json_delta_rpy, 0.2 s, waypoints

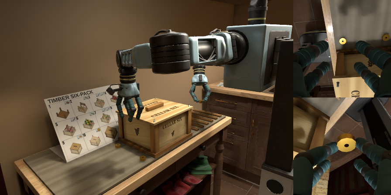R 322 -56 202, -26 31 -92, -76 -65 0, 21, tips 12 -12 133, 19 25 133, -19 27 131, -19 -27 131. L 346 412 239, 0 0 -100, 100 -7 0, 37, tips 19 27 131, 19 -27 131, -19 -27 131, -19 27 131. Base. Camera -273 914 533, 69 -67 -27, -70 -71 -3

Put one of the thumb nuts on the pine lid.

{"right": {"position": {"x": -11.8, "y": 64.4, "z": 31.1}, "rotation": {"roll": 0.3, "pitch": -0.2, "yaw": 8.7}, "grip": 0.06, "thumb": {"thumb_x": 0.2, "thumb_y": 5.0, "thumb_z": -1.5}, "index": {"index_x": 0.0, "index_y": -7.0, "index_z": -1.0}, "middle": {"middle_x": 0.0, "middle_y": 0.0, "middle_z": 0.3}, "ring": {"ring_x": 0.0, "ring_y": 0.0, "ring_z": 0.3}}, "left": {"position": {"x": -0.2, "y": 0.6, "z": -0.3}, "thumb": {"thumb_x": 0.0, "thumb_y": 0.2, "thumb_z": 0.0}, "index": {"index_x": 0.0, "index_y": -0.5, "index_z": 0.1}, "middle": {"middle_x": 0.0, "middle_y": -0.3, "middle_z": 0.3}, "ring": {"ring_x": 0.0, "ring_y": 0.3, "ring_z": 0.3}}}
